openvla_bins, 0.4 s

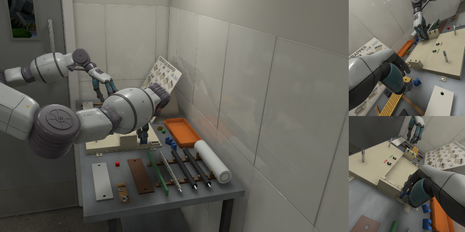R -134 88 1361, -6 92 39, -31 -39 87, 10, tips 22 43 153, 34 74 154, 10 72 154. L -357 -90 1640, 14 94 31, -91 0 41, 30, tips 21 -32 153, 33 -83 154, 9 -83 154. Base. Camera 1476, 5 -92 -39

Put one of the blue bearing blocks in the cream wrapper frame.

128 134 131 128 128 128 0 128 128 128 128 128 128 128 128 128 128 128 128 128 128 128 65 128 128 128 128 128 128 128 128 128 128 128 128
